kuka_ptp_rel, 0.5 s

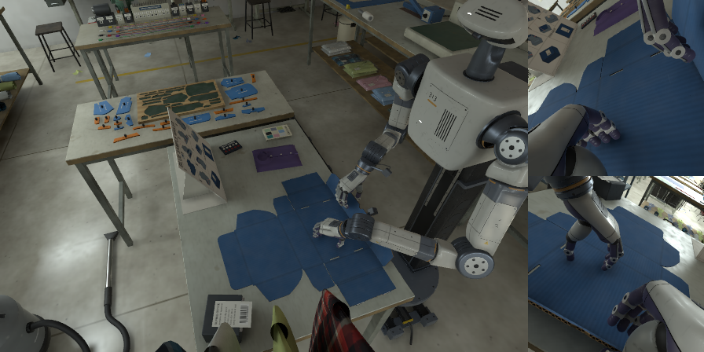R joints -16 13 -34 131 -10 -75 38, 339 -47 839, -3 21 -98, 100 4 -2, 27, tips 15 25 125, 21 67 125, 4 68 125, -12 67 122, -28 69 109. L joints 17 21 -36 98 46 -67 -31, 472 52 797, 0 0 -100, -42 91 0, 63, tips 14 -9 124, 21 -84 125, 4 -88 125, -12 -91 122, -28 -92 108. Torso joints 760. Base. Camera 877 608 1799, -19 -68 -71, -95 31 -4

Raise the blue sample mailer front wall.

R: PTP_REL {A1 0.87, A2 0.44, A3 -0.34, A4 -0.35, A5 0.88, A6 -1.04, A7 1.03}
R: GRIP(25.9)
R: SET_thumb({thumb_x 0.4, thumb_y 3.0, thumb_z -0.2})
L: PTP_REL {A1 -0.01, A2 -0.01, A3 -0.01, A4 -0.11, A5 0.03, A6 0.10, A7 -0.09}
L: GRIP(68.5)
L: SET_thumb({thumb_x -0.4, thumb_y 1.1, thumb_z 0.2})
